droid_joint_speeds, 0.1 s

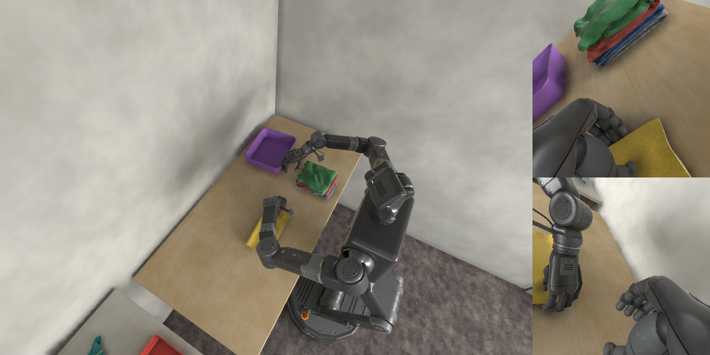R joints 34 65 -31 110 83 -56 -15, 458 -270 210, 12 12 -99, 70 70 17, 45, tips 15 17 124, 21 76 125, 4 76 125, -13 77 122, -27 79 109. L joints 67 6 -98 68 89 -42 -31, 435 -116 17, 0 6 -100, -4 100 6, 36, tips 14 -21 124, 21 -72 126, 4 -73 125, -12 -73 122, -27 -75 109. Torso joints 346. Base. Camera 123 613 1383, 29 -53 -80, -87 -49 0

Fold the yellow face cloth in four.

[0.01, -0.01, 0.00, -0.02, 0.01, -0.01, -0.02, 0.53, 0.000, 0.000, 0.000, 0.000, 0.000, 0.000, 0.000, 0.000, 0.000, 0.000, 0.000, 0.000, 0.000, 0.000, 0.000, -0.05, -0.03, 0.01, -0.08, 0.02, 0.01, -0.08, 0.63, 0.000, 0.000, 0.000, 0.000, 0.000, 0.000, 0.000, 0.000, 0.000, 0.000, 0.000, 0.000, 0.000, 0.000, 0.000, -0.001, 0.000, 0.000, 0.00]
